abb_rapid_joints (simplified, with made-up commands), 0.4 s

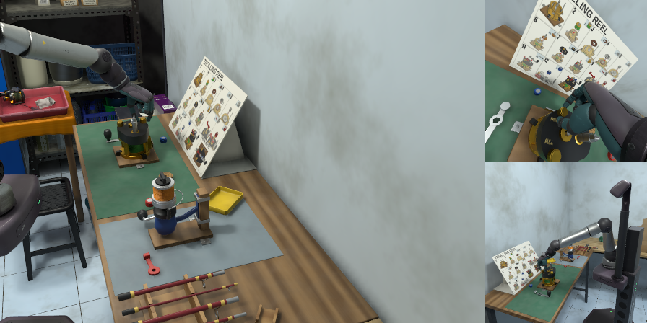R joints -95 37 -48 88 -2 40 52, 395 463 127, 0 0 -100, 99 15 0, 11, tips 17 28 125, 15 65 125, 6 44 70, -10 41 63, -21 40 57. Torso joints 575. Base. Camera 639 -1053 794, 5 88 -48, 100 -5 3
MoveAbsJ [-94.8,37.4,-47.7,87.7,-2.1,39.8,52.1], v10, fine, tool0;
g_MoveTo 11.0;
Set_thumb [16.5,28.4,124.7];
Set_index [15.2,65.3,125.5];
Set_middle [6.4,43.5,70.4];
Set_ring [-9.7,40.5,63.0];
Set_little [-21.0,39.6,56.6];
Set_torso [575.2];
Set_base [0.0,0.0,0.0];

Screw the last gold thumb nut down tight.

g_MoveTo 0.8;
Set_thumb [2.1,36.7,124.0];
Set_index [29.1,57.7,124.8];
Set_middle [6.3,43.5,69.9];
Set_ring [-9.8,40.7,63.1];
Set_little [-20.6,39.6,56.6];
